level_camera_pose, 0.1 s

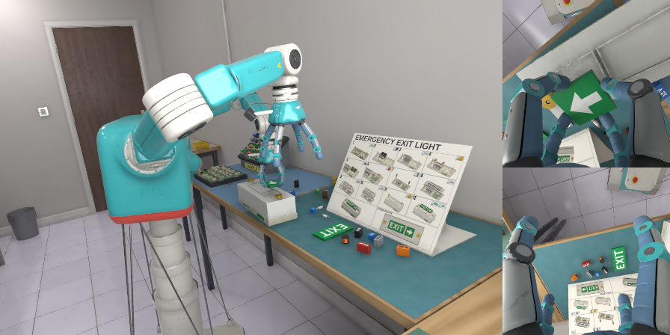R 73 175 781, 0 100 1, 51 -1 86, 126, tips 0 -73 123, 72 0 123, 0 72 123, -72 0 123. L 38 357 1166, 0 100 1, -62 -1 78, 52, tips 0 31 123, 33 0 123, 0 -35 123, -33 0 123. Base. Camera 486, -3 25 97, 99 11 0
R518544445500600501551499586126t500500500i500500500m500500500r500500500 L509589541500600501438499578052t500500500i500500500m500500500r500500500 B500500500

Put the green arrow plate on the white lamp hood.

L509589541500600501438499578037t500490497i487500497m500515496r514500496
